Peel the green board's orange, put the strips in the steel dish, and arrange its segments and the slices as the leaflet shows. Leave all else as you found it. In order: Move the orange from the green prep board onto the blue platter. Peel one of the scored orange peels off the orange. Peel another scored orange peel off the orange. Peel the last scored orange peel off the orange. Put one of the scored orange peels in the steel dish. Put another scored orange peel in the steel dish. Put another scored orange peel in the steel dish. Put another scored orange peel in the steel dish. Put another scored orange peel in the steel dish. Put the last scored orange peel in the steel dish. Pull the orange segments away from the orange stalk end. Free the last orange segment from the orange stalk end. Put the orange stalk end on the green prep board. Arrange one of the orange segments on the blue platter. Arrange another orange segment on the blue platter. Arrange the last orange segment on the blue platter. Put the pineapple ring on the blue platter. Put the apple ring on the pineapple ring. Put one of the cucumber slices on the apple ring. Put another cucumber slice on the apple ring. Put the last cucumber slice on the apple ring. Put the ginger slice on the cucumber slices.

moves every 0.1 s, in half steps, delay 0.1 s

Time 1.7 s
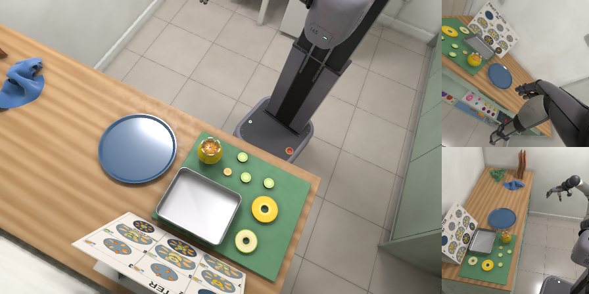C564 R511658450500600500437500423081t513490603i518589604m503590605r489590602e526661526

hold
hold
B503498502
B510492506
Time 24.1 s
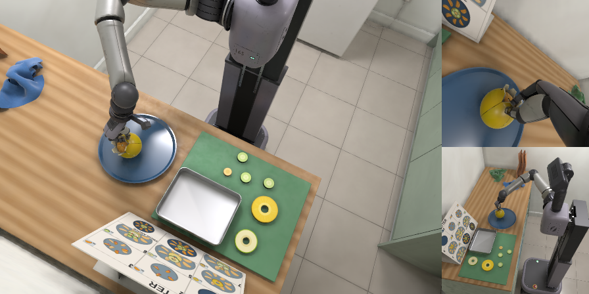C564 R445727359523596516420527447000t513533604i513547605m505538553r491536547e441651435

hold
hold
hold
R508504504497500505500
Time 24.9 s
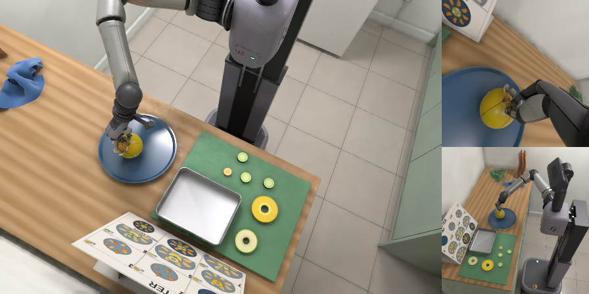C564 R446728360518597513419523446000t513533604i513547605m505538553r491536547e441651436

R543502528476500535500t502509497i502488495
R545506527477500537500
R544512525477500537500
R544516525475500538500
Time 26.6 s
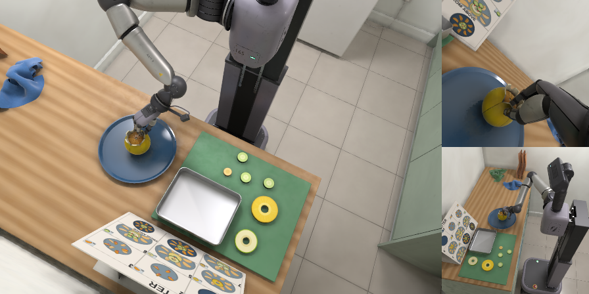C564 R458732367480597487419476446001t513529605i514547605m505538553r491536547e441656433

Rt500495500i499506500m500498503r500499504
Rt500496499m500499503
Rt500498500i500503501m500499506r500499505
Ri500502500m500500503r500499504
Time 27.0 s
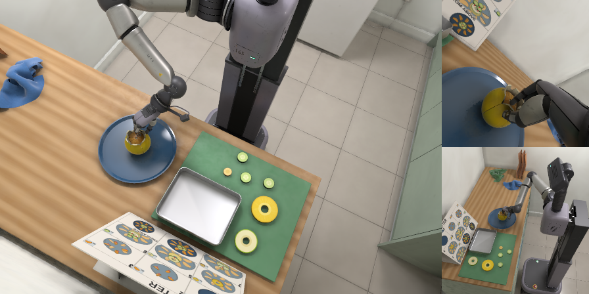C564 R457732367480597487419476446008t513524604i513553605m505537555r492535550e441656433

R502496499i500501500r500499504
R502484499m500500502
R502472499500498500500
R499466496502480499500
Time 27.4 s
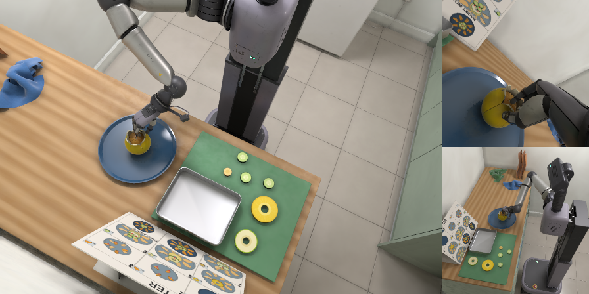C564 R457732367480597487420476446009t513524605i513554605m505537558r492534555e441656433

R494470494506460498500m500500502
R486480490509436495500
R483488487511420494500m500500502
R480494485511410494500
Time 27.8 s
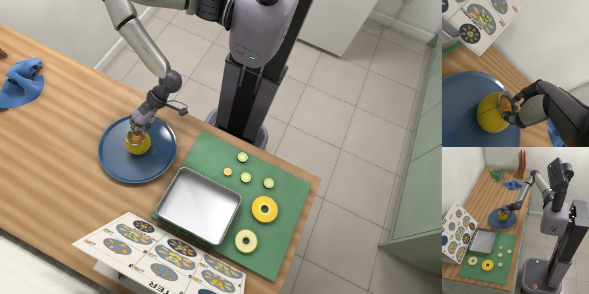C564 R457727366483598486429478433009t513524605i513554605m505536561r492534555e440654441

R480498485510406492500
R482500483510406492500
R484500482510408492500
R485506482504426494500
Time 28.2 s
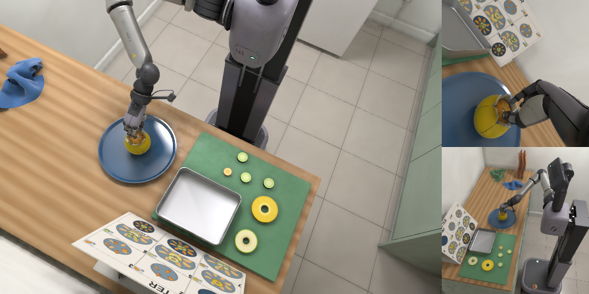C564 R454728365493599488467487407009t513524605i513554605m505536562r492534555e440654455

R486514484501446497500
R490522489499470498500
R494526496
R499526498500494500500
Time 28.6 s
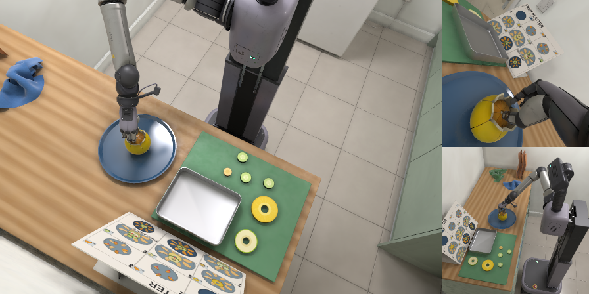C564 R452730362500599490500490401009t513524605i513554605m505536562r492534555e441647451

R503524501
R503518501
hold
hold
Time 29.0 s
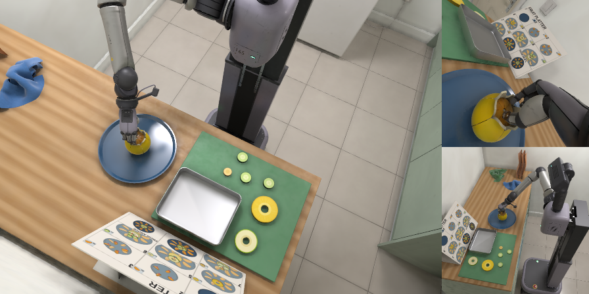C564 R452732362500599489503489401008t512524604i513554605m505536562r492534555e440648450

hold
hold
R499516496t501492500i499507500
R498516494t502490500i500507500
R499516492t502489501i500507500
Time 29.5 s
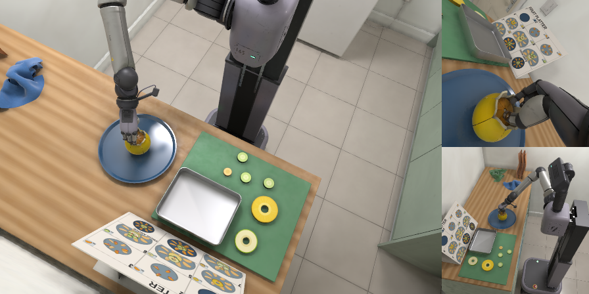C564 R452732362500599489503489401009t512524603i513555605m505536562r492534555e440648449

R499514492t502488502i500509501
R499514492t501488502i499511501
R500514494t501490502i499503501
Ri500499500
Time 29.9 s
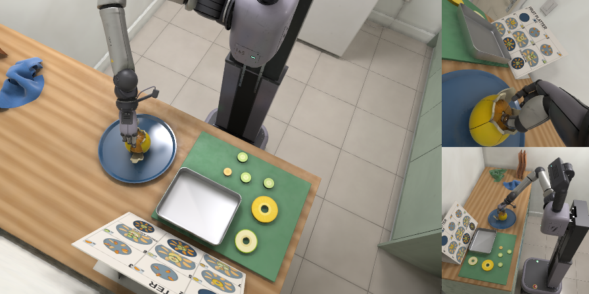C564 R452732361500599489503489401020t512518604i513563605m505536562r492534555e441648448

hold
R498512501t502494501i500498500
R499506503
R499496503t502495501
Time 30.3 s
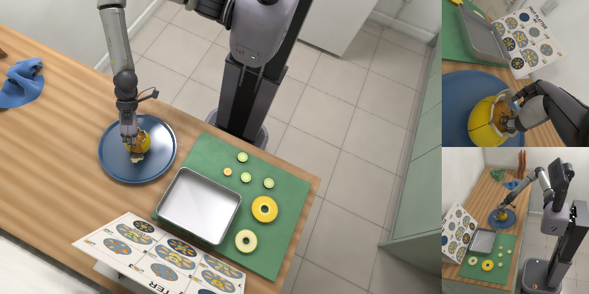C564 R452732360500599490503490401021t512516604i513562605m505536562r492534555e441647447

R499488503
R501476502t501497501
R503468501t500500501
R504470499t499505500
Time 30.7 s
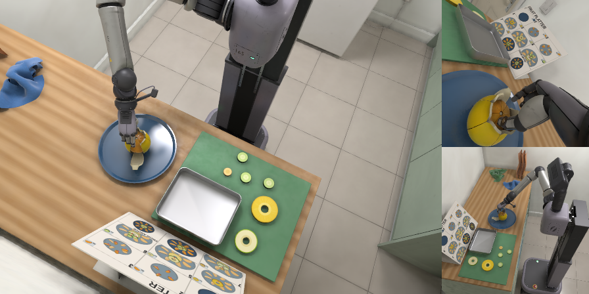C564 R451730360500599490503490401025t514512605i513561606m505536562r492534555e441646448

Rt499505499
R502492499t499504499
Rt499502499
hold
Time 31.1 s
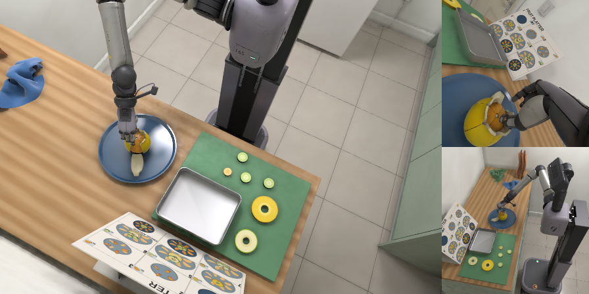C564 R451727360500599490503490401020t513517605i513561606m505536562r492534555e442643448

hold
hold
R502498499
hold
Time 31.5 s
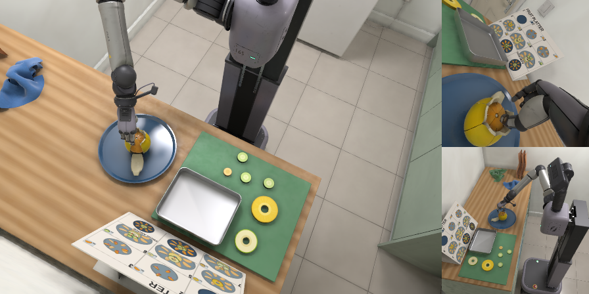C564 R451727361500599490503490401019t512517604i513561606m505536562r492534555e442643448

R503498501504500501500t500505500i500494500
R504500507515500499500e516458465
R504500511525502500500i500494500e529432442
R503500514532504502500t501500500i500498500e534430436
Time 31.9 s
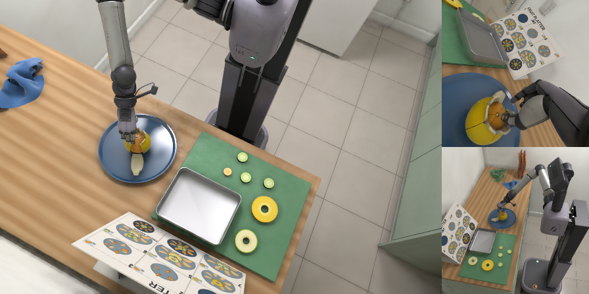C564 R452727361500600495503495400012t513522604i513556606m505536562r492534555e444638445

R503504514532504502500t501505499i501494498m500500499e527452447
R504514511523502501500t500502500i500499500m500500501
R505524509515502499500i500497499m500501500
R504530505t500505499i501495499m500500499r500500499
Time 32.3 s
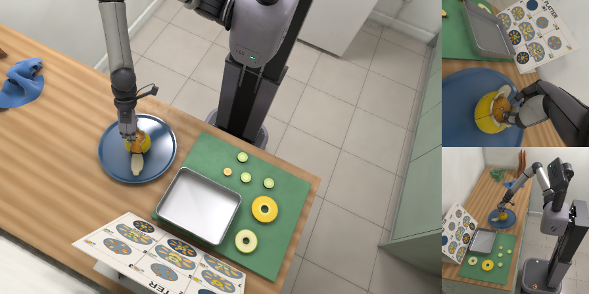C564 R452728364500600508501508400008t513524604i513553605m505536562r492534555e447633439

R503530501t499500500i500502500m499500500r500500501
R502526499m500500501
R502518499t500498501m500500501r500500501
hold
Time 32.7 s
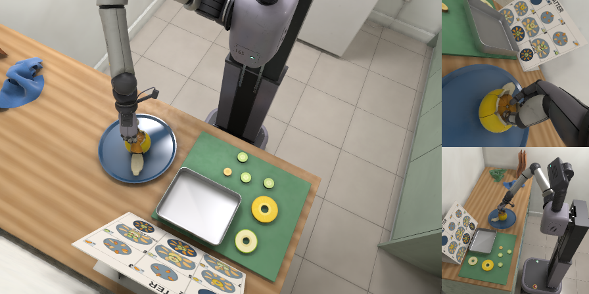C564 R452732364500600510501510400007t512525604i514551604m505537562r492534556e447633435

hold
Ri499506502
hold
Ri498507503
Ri498508503
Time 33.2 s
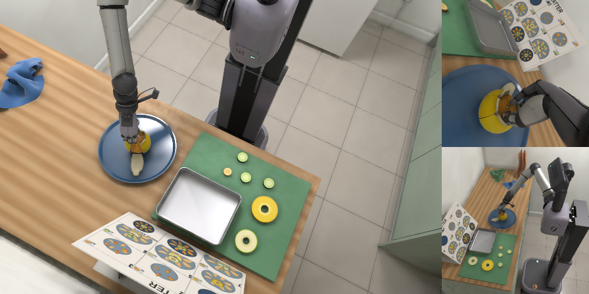C564 R452732364500600509501509400007t513524605i513551604m505537562r492534556e447633434

R501512504t500493500i498516502
R500514506i499518501
R500514506i499520501
R501512508t500494500i499521501
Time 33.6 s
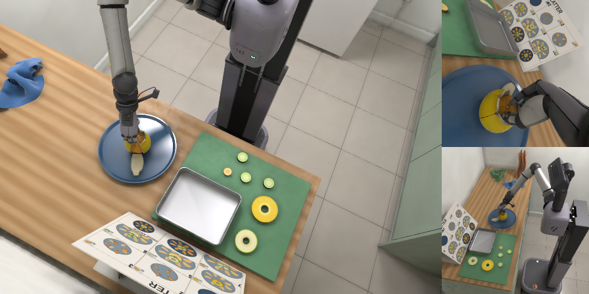C564 R452732364500600509501509400009t513523604i513552604m505537562r492534556e447633434

R499512509t499492501i498521501
R499514511t499490501i498520501
R499514509504500501500t500494500
Rt501500500i500506500
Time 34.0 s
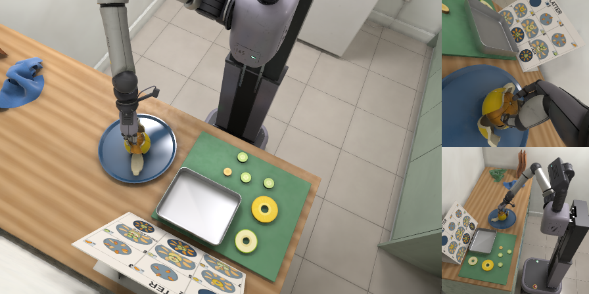C564 R452732365500600508501508400023t512517605i512570605m505537562r492534556e447633436

R500510506i501495500
R502502506t500502500i501488501
R503494508i502484501
R502486506i502482501
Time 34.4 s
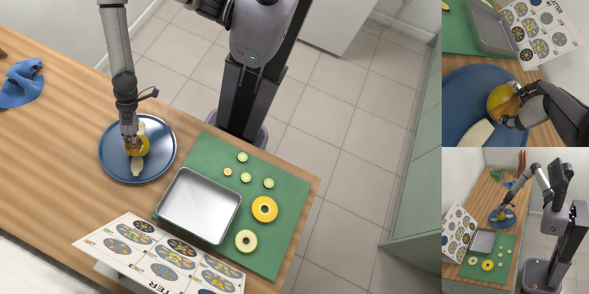C564 R452732365500600509501509400028t513517605i511579604m505537562r492534556e447633436

R501480504i502484500
R503472501i501489499
R504468499i500497500
R504476501i500501500
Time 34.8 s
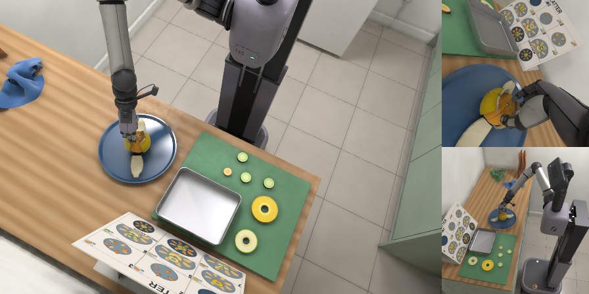C564 R451730366500599510501510401018t513518604i513559605m505537562r492534556e448631437

hold
Ri500502500
hold
hold
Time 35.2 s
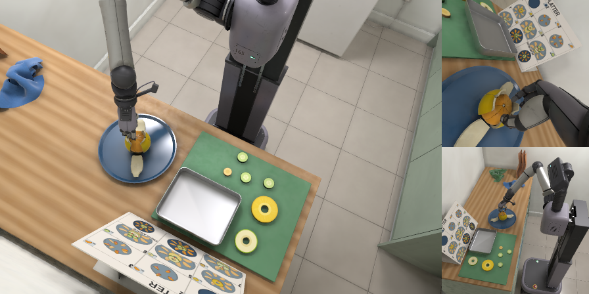C564 R452727366500599511501511401018t512518604i513560605m505537562r492534556e448630439

R502498499498514501500t500505500i499496500e508490491
R502500499495528504500e499502504
R504500499493538504500t500505500i500496500
R503500497491548505500t500501500i500499500
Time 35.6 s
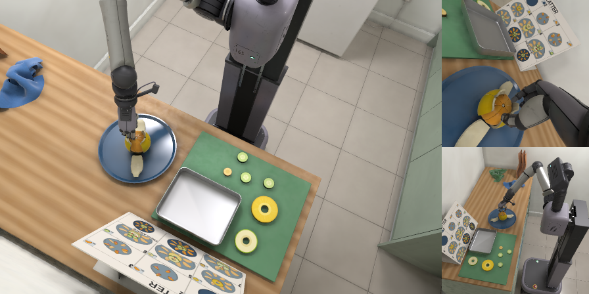C564 R452727366500599510496510401014t513521604i512558605m505537562r492534556e448630438

R500498494487562506500t500505499i501494499m500500499r500500499
R497496492484576509500t500499500i500499500m500500501
R497494491482586510500t500503499i500496499m500500499e482546496
R497494491480590511500t500498500i500501500m500500501e493524466
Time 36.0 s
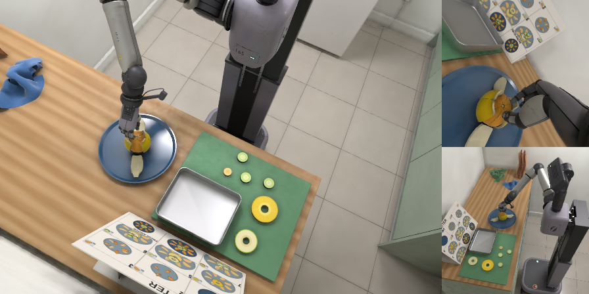C564 R452728365499600506467505406008t513524604i513554605m505536562r492534555e444638443

R499498492480590511500t500503499i500497499m500500499
R500504494482584510500t501507499i501493499m500500498r500500498
R502514493486568509500t501510498i501491498m500500497
R503522495489548506500t500497501i500503501m500500499r500500499
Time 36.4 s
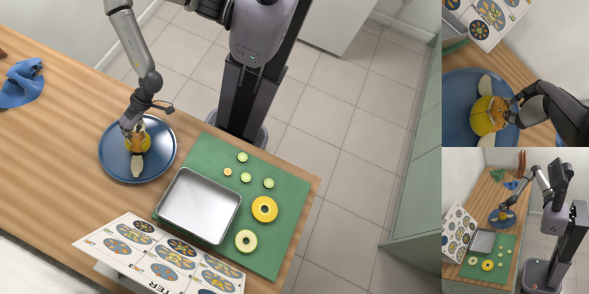C564 R451727364494600498428495431005t513526603i513552604m505536561r492534555e443641437

R503528497t499494502i499506502m500500502r500500502
R502528499m500500502
R503526501m500500502
R503520501
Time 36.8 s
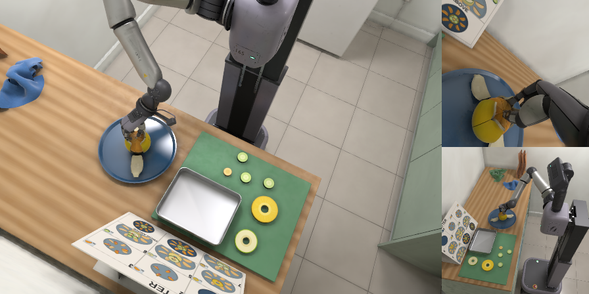C564 R451731363491599495415490447008t513525605i513554605m505536561r492534555e444643429

R503518501
hold
hold
Rt501497501
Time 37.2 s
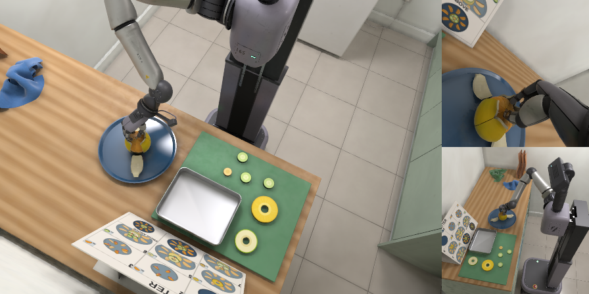C564 R452732363491599494415489448006t512526604i513554606m505536562r492534555e444644428

hold
Rt502496501
R496516499t502490501i500505500
Rt502487501i500507500
R493514498t502485501
R493514498t502485501i500507500
R492514496t502484501i499509500
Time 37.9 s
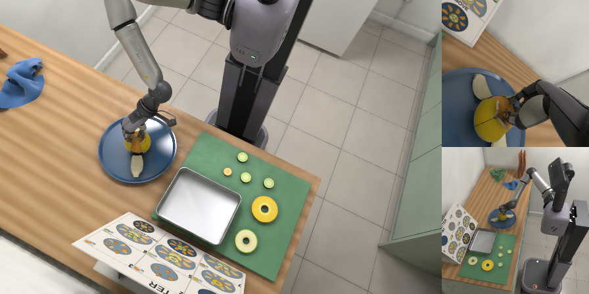C564 R451732363491599494415490448009t513524603i513555605m505536562r492534555e444644429

R495514497t501486501i499504500
R497516497t502488501i499500500
Rt502490502
R498514501t501492502i500499500
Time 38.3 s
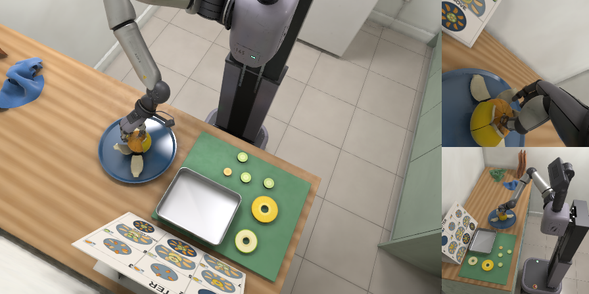C564 R450732362492599494415490448022t513515603i512562605m505536562r492534555e444644429

R498510501t501495502
R499504503
R501496502t500498501
R501486502t500500501
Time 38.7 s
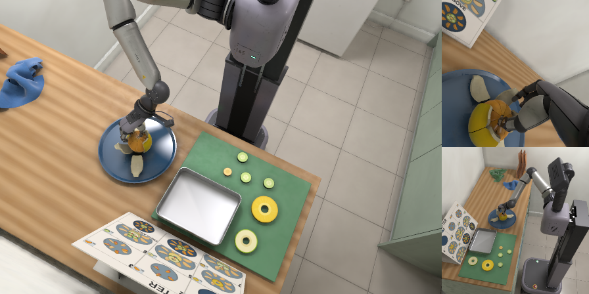C564 R450731362492600494415490448025t514511605i512562605m505536562r492534555e444644429

R500476500t500502500
R502468499t499504499
R504472501t499506499
hold
